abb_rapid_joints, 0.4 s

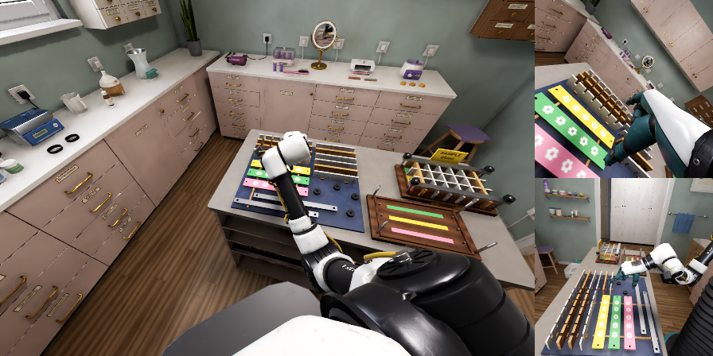R joints 19 9 106 -21 -77 22, 531 -365 184, 21 -26 -94, 85 -43 31, 72, tips 15 -12 123, 15 105 124, 6 44 75, -10 40 66, -21 39 60. Torso joints 433. Base. Head -26 48. Camera 64 -39 674, 60 -29 -75, -44 -90 0
MoveAbsJ [18.5,9.1,106.5,-20.9,-77.4,21.8], vmax, fine, tool0;
g_MoveTo 71.9;
Set_thumb [15.1,-12.3,123.0];
Set_index [15.0,105.4,123.6];
Set_middle [6.0,43.9,74.5];
Set_ring [-9.7,40.1,66.3];
Set_little [-20.9,39.3,59.6];
Set_torso [432.7];
Set_base [0.0,0.0,0.0];
Set_head [-25.9,48.0];

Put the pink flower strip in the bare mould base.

MoveAbsJ [23.0,2.5,100.7,-22.2,-87.8,29.1], vmax, fine, tool0;
g_MoveTo 72.1;
Set_thumb [14.9,-12.0,123.1];
Set_index [14.9,105.7,124.2];
Set_middle [6.0,43.8,74.4];
Set_ring [-9.9,39.5,66.5];
Set_little [-20.6,39.3,59.5];
Set_base [0.0,0.1,0.0];
